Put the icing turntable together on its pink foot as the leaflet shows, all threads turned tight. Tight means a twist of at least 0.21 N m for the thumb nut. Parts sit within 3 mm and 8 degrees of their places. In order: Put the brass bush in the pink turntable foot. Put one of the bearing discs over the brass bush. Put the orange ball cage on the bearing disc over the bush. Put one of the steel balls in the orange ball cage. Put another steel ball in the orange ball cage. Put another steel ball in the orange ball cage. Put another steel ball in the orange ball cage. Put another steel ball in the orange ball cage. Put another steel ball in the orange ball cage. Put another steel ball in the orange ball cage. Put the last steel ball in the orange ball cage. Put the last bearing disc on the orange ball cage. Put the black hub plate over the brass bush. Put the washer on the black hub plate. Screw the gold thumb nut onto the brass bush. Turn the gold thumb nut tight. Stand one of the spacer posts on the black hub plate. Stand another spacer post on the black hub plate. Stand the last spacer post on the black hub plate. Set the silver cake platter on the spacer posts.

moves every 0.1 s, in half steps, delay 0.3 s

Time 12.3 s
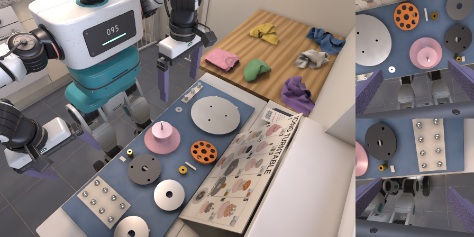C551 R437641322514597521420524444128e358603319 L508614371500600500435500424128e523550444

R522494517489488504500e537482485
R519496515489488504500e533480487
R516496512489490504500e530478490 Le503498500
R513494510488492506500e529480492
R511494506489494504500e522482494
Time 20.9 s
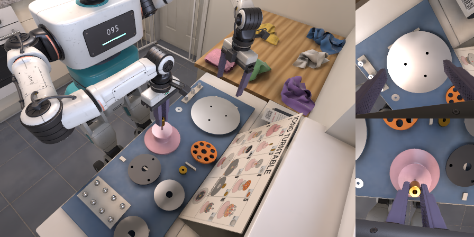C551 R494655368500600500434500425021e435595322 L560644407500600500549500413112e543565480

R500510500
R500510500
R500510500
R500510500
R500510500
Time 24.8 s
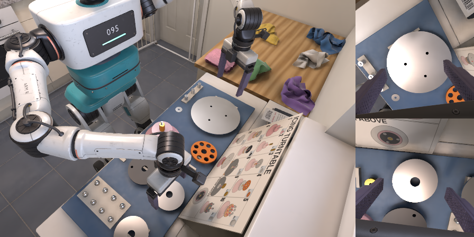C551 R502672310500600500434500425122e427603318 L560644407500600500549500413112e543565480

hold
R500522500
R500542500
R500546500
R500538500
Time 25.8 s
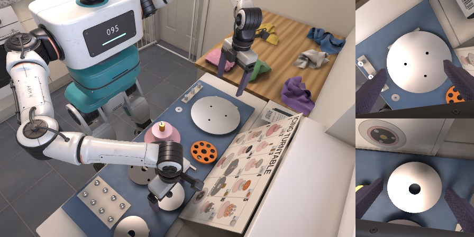C551 R502682310500600500434500425122e428607319 L560644407500600500549500413112e543565480

hold
hold
hold
hold
hold
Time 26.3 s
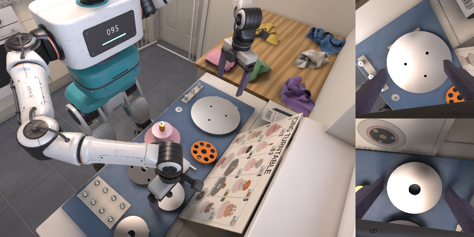C551 R502682310500600500434500425109e428608319 L560644407500600500549500413112e543565480

R501486506
R499460514
R497442533
R491438561
R488442579
R488446584
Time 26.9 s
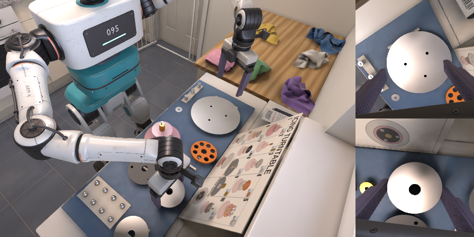C551 R502677313500600500434500425104e427606318 L560644407500600500549500413112e543565480

R489450587
R489450587
R487450589
R489450587e518474509
R489450587e523470513
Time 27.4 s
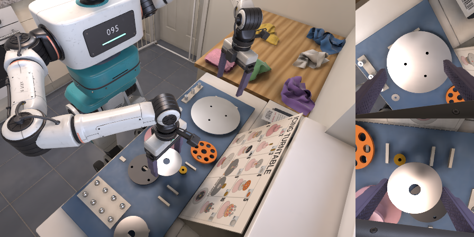C551 R499662334500600499434499425104e426600317 L560644407500600500549500413112e543565480

R489450587e526472515
R488460581e528480516
R490472575e523482515
R492500557
R497530530
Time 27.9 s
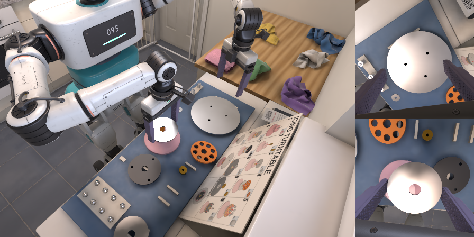C551 R496649358500600499434499425104e431593320 L560644407500600500549500413112e543565480

R499546512
R499548502
R500534500
R500518500
R500506500
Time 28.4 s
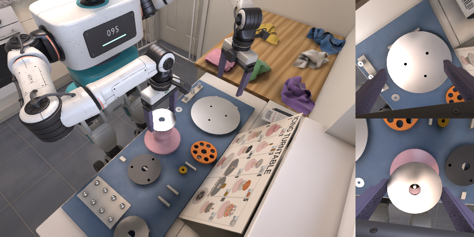C551 R494654368500600500434500425104e436593322 L560644407500600500549500413112e543565480

hold
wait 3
R500500500
R500504500
R500508500
R500508500
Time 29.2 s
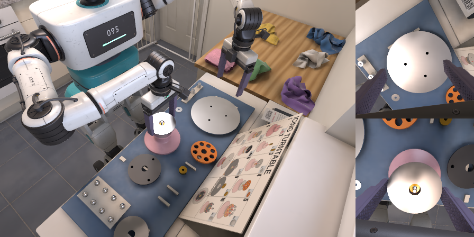C551 R494658368500600500434500425104e435596322 L560644407500600500549500413112e543565480

R500508500
R500510500
R499510502
R499508502
R500508500
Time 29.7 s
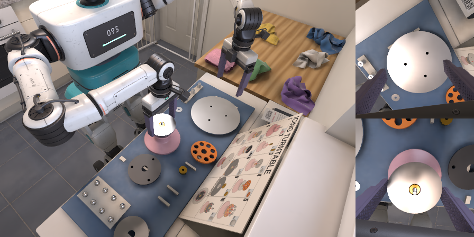C551 R494660368500600500434500425104e435597322 L560644407500600500549500413112e543565480

R500508500
R500508500
R500510500
R500510500
R500508500
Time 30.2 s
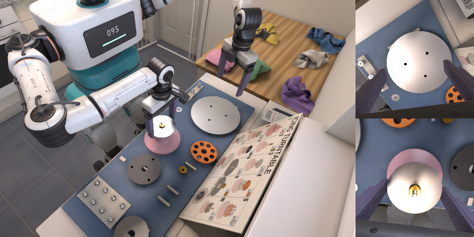C551 R494663368500600500434500425104e435599322 L560644407500600500549500413112e543565480

R500508500
R500508500
R500508500
R500506500
R500504500
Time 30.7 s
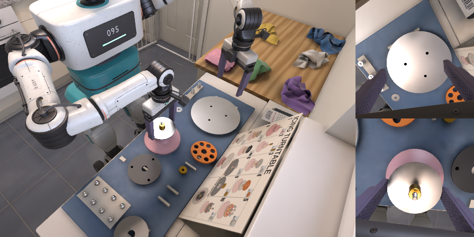C551 R494666368500600500434500425104e435600322 L560644407500600500549500413112e543565480

hold
hold
R500502500500500500513
hold
hold
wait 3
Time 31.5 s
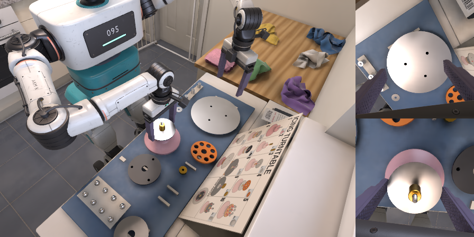C551 R494668368500600500434500425104e435601322 L560644407500600500549500413112e543565480

R500482500 L494506488
R498454499 L484516465497500500500
R492428491 L473526439496500502500e502502451
R483414479 L467532424495500504500e500506434
R468418463500500500460 L463536416494500505500e498514430
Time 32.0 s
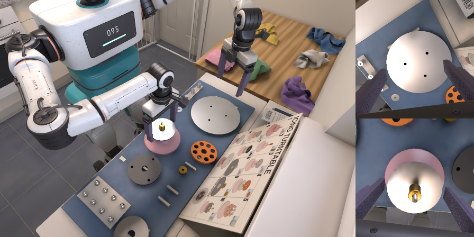C551 R494667368500600500434500425117e435600322 L560644406500600500549500413112e543566479

R451434445502498501460 L462538415494500505500
R441454432502498501460 L461536412494500505500
R435476427500498500460 L461538412493500502500
R431492422499498502460 L463538414493500502500
R431500422500498503460 L463536414492500504500
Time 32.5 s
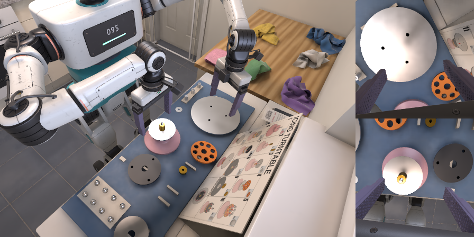C551 R487646360500600500435500424115e426591318 L551653386496600496549498413112e543569462

R431502422500500503472 L463538416492500504500
R432502420499500502500 L467540422492500504500
R431502419 L475540438e476534449
R430502421500498500500 L484538462e481524465
R433500423 L492528484e492516484
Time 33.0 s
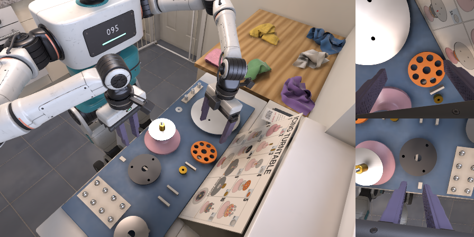C551 R469643339500600501436501423032e401592311 L540663363492599491549496413112e539578442

R434500424499498502500 L498514496e498504496
R443502436
R455502450
R474500468 L501498498499500502500
R490500487
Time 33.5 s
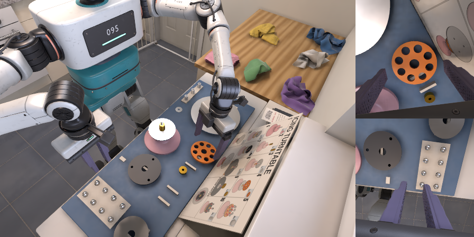C551 R450644318500600501437501422032e378595312 L536672354491599488549494413112e534584433

hold
hold
hold
L497522500
L494544498
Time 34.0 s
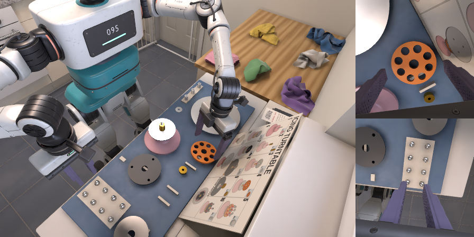C551 R444644310500600500437500422032e371596314 L536671353491599488549494413112e535584433

L494548495
L496538495501500498500
L497526498
L498512499500500500500
L500504500
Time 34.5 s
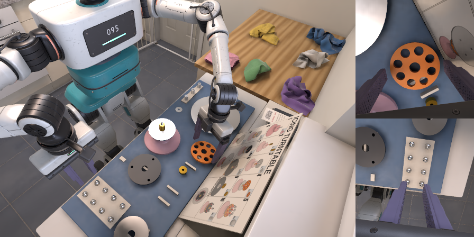C551 R444644310500600500437500422032e372595314 L536678353491599488549494413112e534588432

hold
hold
L500500500500500500480
hold
hold
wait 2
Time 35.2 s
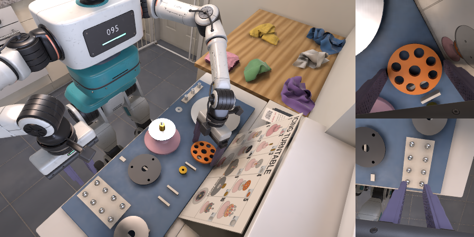C551 R444644311500600500437500422032e372595314 L535682352491599488549494413112e534591431

hold
L496484502
L492458504
L480434507
L462422514503500500500
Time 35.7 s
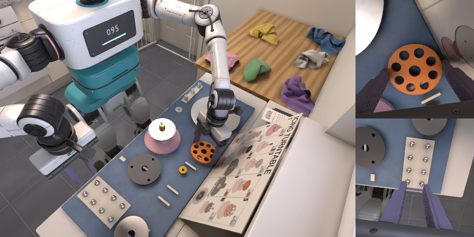C551 R444644310500600500437500422032e372595314 L535682353491599488549494413102e534591431

L447422520505502496500
L435428526506502495500
L427438530509502495500e476436505
L421444530508502496500e472438501
L418448531508500496500
